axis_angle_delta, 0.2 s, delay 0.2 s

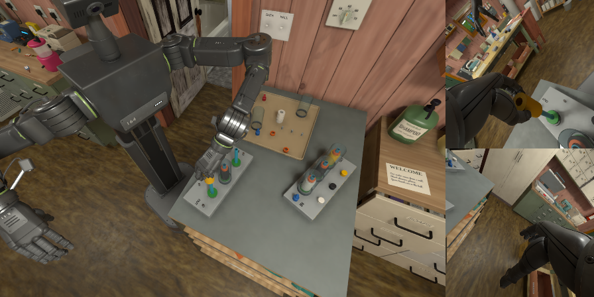R 323 -384 1173, 0 0 -100, 100 0 0, 81, tips 13 -10 103, 18 89 104, 3 90 105, -11 90 102, -24 88 86. L 433 -10 1077, 0 0 -100, 17 99 0, 28, tips 13 -18 104, 21 -59 105, 5 -59 105, -9 -36 47, -18 -35 42. Base. Camera 697 -198 1651, -41 41 -81, 75 67 -4

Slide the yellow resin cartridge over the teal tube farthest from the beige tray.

right position: 0.0 0.0 0.0; thumb: 0.0 0.0 0.0
left position: 0.0 0.0 -2.2; rotation: -0.43 -0.89 0.18 0.1; gripper: 1.3; thumb: 0.1 -1.4 -0.4; index: -0.1 0.7 -0.1; middle: 0.0 0.7 -0.2; ring: 0.0 0.0 0.0; little: 0.1 0.1 0.0
base: 0.0 0.0 0.0
